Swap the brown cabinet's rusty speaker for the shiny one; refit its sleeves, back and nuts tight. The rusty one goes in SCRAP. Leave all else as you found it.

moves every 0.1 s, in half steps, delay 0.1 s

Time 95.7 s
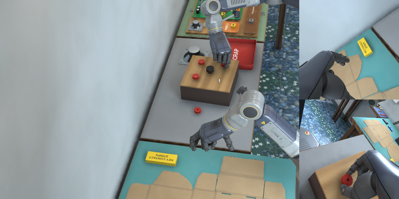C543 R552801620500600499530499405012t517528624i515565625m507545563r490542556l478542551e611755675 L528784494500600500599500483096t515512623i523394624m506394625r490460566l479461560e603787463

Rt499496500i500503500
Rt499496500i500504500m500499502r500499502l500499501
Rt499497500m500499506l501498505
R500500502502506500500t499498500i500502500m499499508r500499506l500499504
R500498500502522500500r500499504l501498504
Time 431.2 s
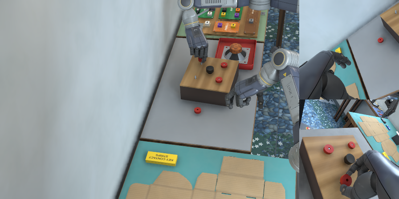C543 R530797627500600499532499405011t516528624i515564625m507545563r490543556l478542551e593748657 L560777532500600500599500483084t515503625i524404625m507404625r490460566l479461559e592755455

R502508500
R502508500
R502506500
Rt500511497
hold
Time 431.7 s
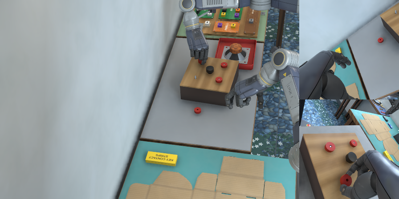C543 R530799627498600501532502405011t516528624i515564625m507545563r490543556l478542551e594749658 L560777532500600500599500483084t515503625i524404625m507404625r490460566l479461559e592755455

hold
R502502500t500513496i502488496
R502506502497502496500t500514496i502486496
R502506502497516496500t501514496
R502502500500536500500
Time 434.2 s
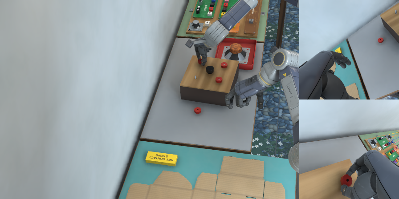C543 R529800627499600501471499596011t515528624i515564625m507545563r490543556l478542551e593732656 L560777532500600500599500483084t515503625i524404625m507404625r490460566l479461559e592755455

R502500500498476500500t500499500i500501500
R502500500500436500500t500497500i500501500e533486546
R502500500500406500500t499496500i500502500
R502500502500394500500t499496500i500503500e565486574
R502500502500394500500t500496500i500504500m500499505r500498503l501498502
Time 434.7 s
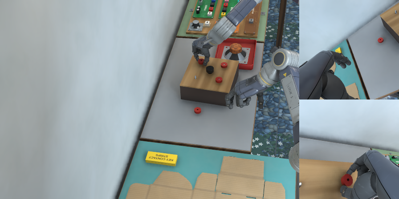C543 R530800627500600500429500570016t514525624i515568626m507545563r490543556l478542551e598730663 L560777532500600500599500483084t515503625i524404625m507404625r490460566l479461559e592755455

R502498500500402500500m500498507r500499503l500499503e567500561
R502498500500412500500m500499507r500498506l501498506e554494543
R502498500500420500500m500500506r500500504e543496530
R500498502498428500500m500500502r500500504l500500503
R500498502498434502500m500500502r500500502l500500502
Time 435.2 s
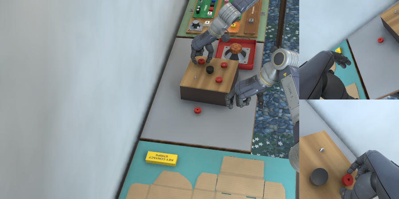C543 R530800627500600501400500491020t515522624i515572626m507543572r490541562l479539557e614728677 L560777532500600500599500483084t515503625i524404625m507404625r490460566l479461559e592755455

R500498502498434502500m500501502r500500502
R500498502500434500500
R502498500502432500500r500499501l501500501e492582497
R502498498502430502500r500499501e482598484
R502500500500418500500e465594465
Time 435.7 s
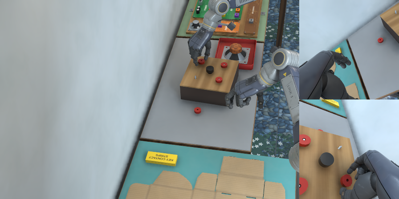C543 R530800627500600500425500434021t515522624i515572626m507544574r490541565l479539559e618744681 L560777532500600500599500483084t515503625i524404625m507404625r490460566l479461559e592755455

R502502502502404500500r500500501
R502502500502396500500
R502498498502394500500t500502500i500496499
R502498498500410500500t500504500i500493499
R504498499500434502500i500495500
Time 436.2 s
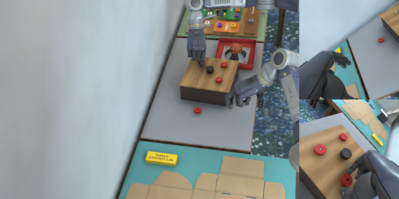C543 R529800627500600500508500400019t515523624i515570625m507544574r490541566l479539560e601755666 L560777532500600500599500483084t515503625i524404625m507404625r490460566l479461559e592755455

R504496501502474502500t500504500i500496500
R502496502502516500500t500504500i500496500
R503500504502558500500t500502500i500498500e544512554
R503500504502590500500t501506498i501494498m500500498r500500498l500500498
R504498501500604500500t502511497i502489496m500500497r500500497l500500497
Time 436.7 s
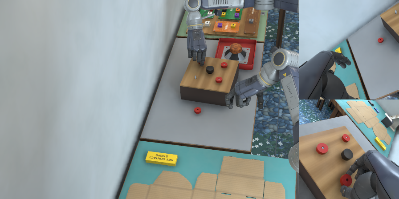C543 R529800627500600501498501400013t514526624i515565625m507544574r490541566l479539560e599754664 L560777532500600500599500483084t515503625i524404625m507404625r490460566l479461559e592755455

R502498502498604502500t502512497i502487496m500500497r500500497l501500497e577512562
R502498500498598502500t502512497i502486496m500500497r500500497l501501497
R504498499498588502500m500500497r500500497
R504498499498582502500m500500497r500500497l500500498
R502498500500580502500t503512497m500500497r500500497l500500498
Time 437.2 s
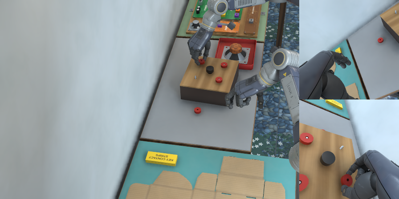C543 R530800627500600500419500441011t514528624i515565625m507544569r490540561l479540555e617756679 L560777532500600500599500483084t515503625i524404625m507404625r490460566l479461559e592755455

R502498500500578500500
R504498499500580500500m500500497r500501497l500501498
R504498497500584502500
R502498498500590502500t503511497i502487496m500500497l500501498
R502498498500598500500e433490451
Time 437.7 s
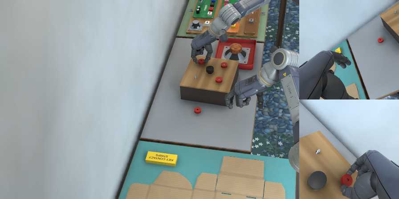C543 R530800627500600500401500515011t514528624i515565625m507544565r490541557l478541552e615750679 L560777532500600500599500483084t515503625i524404625m507404625r490460566l479461559e592755455

R502498498500604500500i502486496m500501498r500501499l500501499
R502498498500608500500e423496426
R502496498500608500500
R502496498502590500500
R502498498502566500500
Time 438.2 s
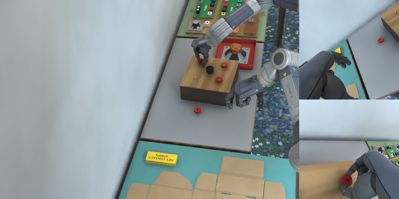C543 R530800627499600499457500590012t515528624i515564625m507545562r490542556l478542551e597749662 L560777532500600500599500483084t515503625i524404625m507404625r490460566l479461559e592755455

R504496497502538500500
R502496498502514500500
R502498498500504500500
hold
R502496498500498500500t502510498i502489497r499501500
